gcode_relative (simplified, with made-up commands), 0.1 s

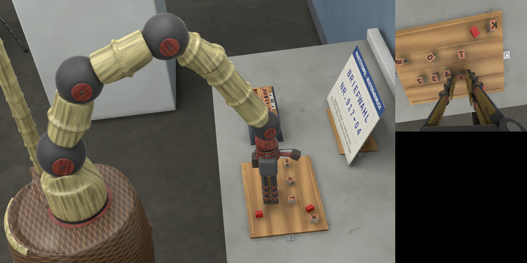R 574 -101 37, 0 0 -100, -50 -87 0, 26. Camera 6 -1232 1385, 24 73 -64, 90 -41 -13

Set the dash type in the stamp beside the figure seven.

G91 G1 X0.0 Y0.0 Z0.0 A0.0 B0.0 C0.0 S15.2
